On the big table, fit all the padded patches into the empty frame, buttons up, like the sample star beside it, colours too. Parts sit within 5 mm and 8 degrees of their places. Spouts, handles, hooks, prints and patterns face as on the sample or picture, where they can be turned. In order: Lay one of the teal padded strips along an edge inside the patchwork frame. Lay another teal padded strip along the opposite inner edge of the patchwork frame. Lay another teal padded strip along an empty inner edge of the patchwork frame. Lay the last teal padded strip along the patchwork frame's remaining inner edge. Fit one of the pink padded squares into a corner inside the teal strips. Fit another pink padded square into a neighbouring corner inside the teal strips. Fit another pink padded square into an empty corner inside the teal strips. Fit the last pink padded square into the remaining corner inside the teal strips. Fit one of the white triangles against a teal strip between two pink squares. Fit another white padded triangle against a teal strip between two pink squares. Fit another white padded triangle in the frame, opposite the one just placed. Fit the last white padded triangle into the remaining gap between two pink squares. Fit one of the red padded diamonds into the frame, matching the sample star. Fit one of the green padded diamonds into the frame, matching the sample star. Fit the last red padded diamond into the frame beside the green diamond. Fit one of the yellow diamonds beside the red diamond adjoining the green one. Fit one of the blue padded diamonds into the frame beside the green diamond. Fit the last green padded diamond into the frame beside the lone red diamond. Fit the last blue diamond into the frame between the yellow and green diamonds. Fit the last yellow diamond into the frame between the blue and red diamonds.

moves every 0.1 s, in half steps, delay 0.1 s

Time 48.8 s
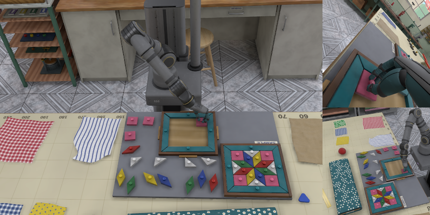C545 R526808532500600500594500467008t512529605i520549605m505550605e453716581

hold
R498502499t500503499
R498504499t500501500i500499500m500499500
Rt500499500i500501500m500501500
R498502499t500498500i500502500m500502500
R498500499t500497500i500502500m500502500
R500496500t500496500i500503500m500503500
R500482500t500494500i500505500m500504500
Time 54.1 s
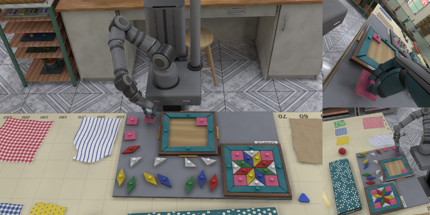C545 R466802538500600500592500462008t512529605i521549605m505550605e433730619

R612482482500490500500
R616494481500490500500
R608504484500492500500
R591512487500492500500t502505499m500498499
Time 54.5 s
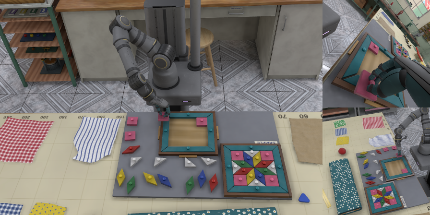C545 R484799535499600500595500467008t512529605i521549605m505550605e435726612

R564522492
R538530494501496498500
R515526496
R505514498
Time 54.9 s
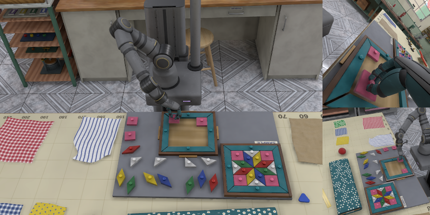C545 R494803534499600500595501470008t513529605i521549605m505549605e437723603

hold
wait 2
R499504497498498499500
R499508497498496499500
R501514498500496500500
